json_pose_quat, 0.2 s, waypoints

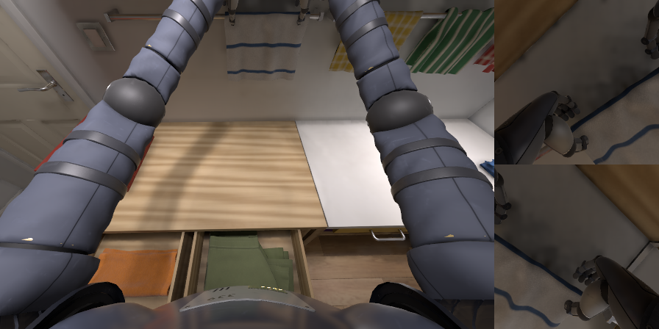R 832 -166 621, 61 0 -79, 79 1 61, 44, tips 15 17 125, 21 76 126, 4 77 125, -12 77 122, -27 79 109. L 829 46 619, 61 0 -79, -79 -1 -61, 44, tips 15 -18 124, 21 -77 125, 4 -77 125, -13 -77 122, -27 -79 109. Base. Head 0 52. Camera 126 0 732, 61 0 -79, 0 -100 0
{"right": {"position": [0.832, -0.166, 0.621], "rotation": [0.229, 0.665, 0.673, 0.230], "gripper": 0.044, "thumb": [0.015, 0.017, 0.125], "index": [0.021, 0.076, 0.126], "middle": [0.004, 0.077, 0.125], "ring": [-0.012, 0.077, 0.122], "little": [-0.027, 0.079, 0.109]}, "left": {"position": [0.829, 0.046, 0.619], "rotation": [0.228, -0.673, 0.666, -0.227], "gripper": 0.044, "thumb": [0.015, -0.018, 0.124], "index": [0.021, -0.077, 0.125], "middle": [0.004, -0.077, 0.125], "ring": [-0.013, -0.077, 0.122], "little": [-0.027, -0.079, 0.109]}, "base": [0.000, 0.000, 0.000], "head": [0.001, 0.908]}

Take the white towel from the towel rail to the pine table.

{"right": {"position": [0.839, -0.166, 0.611], "rotation": [0.229, 0.665, 0.672, 0.230], "gripper": 0.043, "thumb": [0.015, 0.019, 0.125], "middle": [0.004, 0.076, 0.125], "ring": [-0.012, 0.075, 0.122], "little": [-0.027, 0.077, 0.109]}, "left": {"position": [0.836, 0.046, 0.609], "rotation": [0.229, -0.673, 0.666, -0.228], "gripper": 0.039, "thumb": [0.015, -0.023, 0.124], "index": [0.021, -0.075, 0.125], "middle": [0.004, -0.075, 0.125], "ring": [-0.013, -0.076, 0.122], "little": [-0.027, -0.078, 0.109]}}
